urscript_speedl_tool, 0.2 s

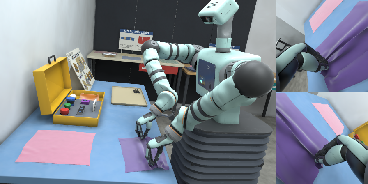R 68 467 925, 0 100 0, -98 0 -21, 0, tips 13 31 105, 18 40 105, 4 40 106. L 106 467 739, 1 100 0, 98 -1 20, 0, tips 12 -34 105, 17 -44 106, 4 -42 106. Base. Camera 488, 3 28 96, 99 -11 0

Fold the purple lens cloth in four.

speedl(in_tool([0.000, 0.009, -0.053, 0.00, 0.00, 0.00]), a=5) # right
rq_move(255) # right
set_thumb([0.000, 0.000, 0.000]) # right
set_index([0.000, 0.000, 0.000]) # right
set_middle([0.000, 0.000, 0.000]) # right
speedl(in_tool([0.000, -0.008, -0.055, 0.03, 0.01, -0.04]), a=5) # left
rq_move(255) # left
set_thumb([0.000, 0.000, 0.000]) # left
set_index([0.000, 0.000, 0.000]) # left
set_middle([0.000, 0.000, 0.000]) # left
set_base([0.000, 0.000, 0.00])
